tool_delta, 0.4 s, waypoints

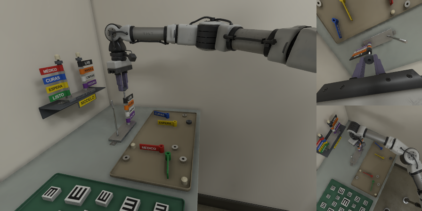R -168 182 677, 0 100 0, -43 0 -90, 25. Camera 381, -2 38 92, 100 5 0

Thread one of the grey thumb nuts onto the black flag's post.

R502501504500500500475
